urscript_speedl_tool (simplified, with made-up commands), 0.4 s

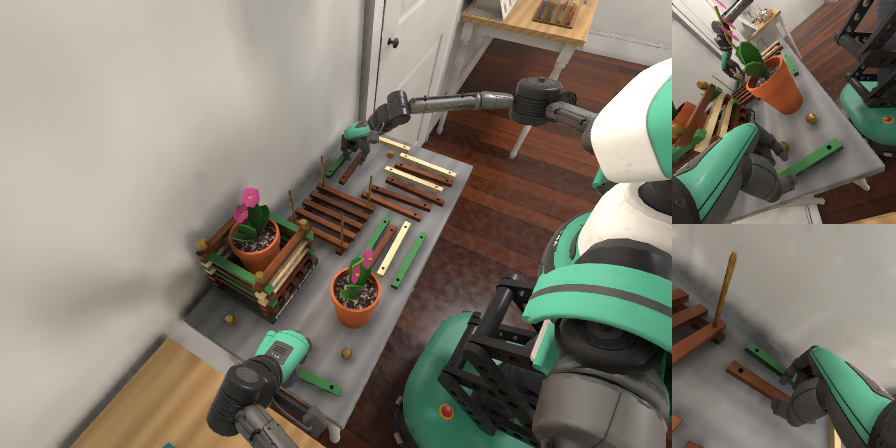R 53 683 774, 0 100 0, -88 0 48, 11, tips 15 28 124, 15 65 125, 6 44 75, -10 40 66, -21 39 60. L -73 673 180, 0 100 -1, -38 -1 -92, 11, tips 15 -29 124, 15 -65 125, 6 -43 74, -10 -40 66, -21 -39 60. Base. Camera 1514, 0 79 61, 100 0 0

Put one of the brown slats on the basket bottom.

right: speedl(in_tool([-0.001, 0.000, 0.031, 0.00, 0.00, 0.00]), a=5)
right: rq_move(227)
right: set_thumb([0.000, 0.000, 0.000])
right: set_index([0.000, 0.000, 0.000])
right: set_middle([0.000, 0.000, 0.000])
right: set_ring([0.000, 0.000, 0.000])
right: set_little([0.000, 0.000, 0.000])
left: speedl(in_tool([0.000, 0.000, -0.001, 0.00, 0.00, 0.02]), a=5)
left: rq_move(226)
left: set_thumb([0.000, 0.000, 0.000])
left: set_index([0.000, 0.000, 0.000])
left: set_middle([0.000, 0.000, 0.000])
left: set_ring([0.000, 0.000, 0.000])
left: set_little([0.000, 0.000, 0.000])
set_base([0.000, 0.000, 0.000])
